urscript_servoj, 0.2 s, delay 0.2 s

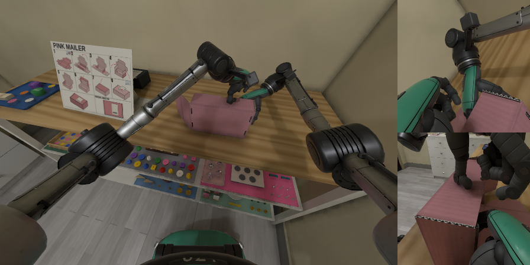R joints 69 19 -25 39 82 -112 -51, 539 -186 66, -56 18 -81, 25 97 4, 50, tips 15 16 124, 23 84 125, 6 77 125, -9 40 66, -21 39 59. L joints 69 4 -52 84 43 -68 12, 566 -151 154, 17 -17 -97, -64 73 -23, 29, tips 16 -16 107, 16 -77 108, 7 -44 74, -10 -41 66, -21 -39 59. Torso joints 240. Base. Head 0 41. Camera 138 0 439, 66 0 -75, 0 -100 0
servoj([1.2008, 0.3388, -0.4291, 0.6890, 1.4280, -1.9517, -0.8821]) # right
rq_move(123) # right
set_thumb([0.015, 0.016, 0.124]) # right
set_index([0.023, 0.084, 0.125]) # right
set_middle([0.006, 0.077, 0.125]) # right
set_ring([-0.009, 0.040, 0.066]) # right
set_little([-0.021, 0.039, 0.059]) # right
servoj([1.2052, 0.0698, -0.9150, 1.4650, 0.7451, -1.1840, 0.2074]) # left
rq_move(178) # left
set_thumb([0.016, -0.016, 0.107]) # left
set_index([0.016, -0.077, 0.108]) # left
set_middle([0.007, -0.044, 0.074]) # left
set_ring([-0.010, -0.041, 0.066]) # left
set_little([-0.021, -0.039, 0.059]) # left
set_torso([0.240])
set_base([0.000, 0.000, 0.0000])
set_head([0.0009, 0.7191])

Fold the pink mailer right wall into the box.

servoj([1.3187, 0.2932, -0.6003, 0.5034, 1.4474, -2.0134, -0.9276]) # right
rq_move(139) # right
set_thumb([0.015, 0.022, 0.124]) # right
set_index([0.024, 0.086, 0.125]) # right
set_middle([0.006, 0.075, 0.125]) # right
servoj([1.1756, 0.0798, -0.9250, 1.4720, 0.7313, -1.1552, 0.2095]) # left
rq_move(170) # left
set_thumb([0.019, -0.010, 0.105]) # left
set_torso([0.241])
set_base([0.000, 0.000, -0.0002])
set_head([-0.0017, 0.7192])
